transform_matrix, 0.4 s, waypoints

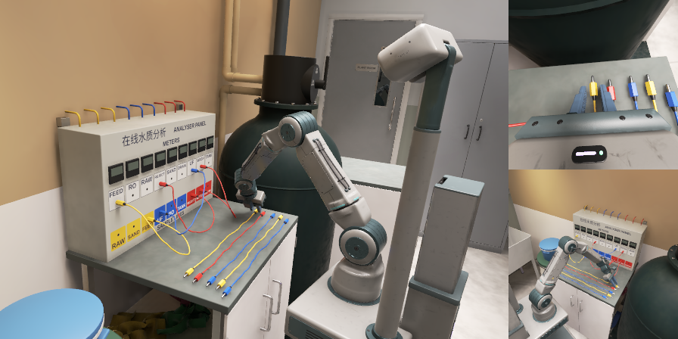R 595 -198 25, 16 -62 -77, -97 -25 1, 25. Base. Camera -225 942 605, 57 -77 -28, -79 -61 7
matrix: 0.201 -0.967 0.157 0.595 -0.739 -0.255 -0.623 -0.198 0.643 0.009 -0.766 0.025; gripper: 0.025
base: 0.000 0.000 0.000

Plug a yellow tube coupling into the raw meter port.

matrix: 0.201 -0.967 0.158 0.596 -0.739 -0.255 -0.623 -0.202 0.643 0.009 -0.766 0.017
